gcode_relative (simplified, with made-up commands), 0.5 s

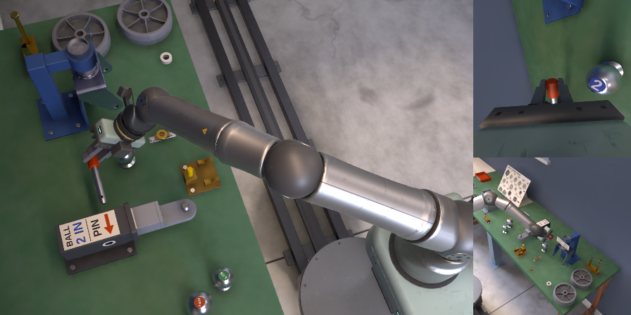R 681 -437 98, 71 0 -70, -70 0 -71, 23. Base. Camera 600 132 1239, -19 -37 -91, -94 32 6

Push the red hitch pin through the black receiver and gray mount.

G91 G1 X10.2 Y11.4 Z-19.5 A0.0 B-0.4 C0.0 S15.2
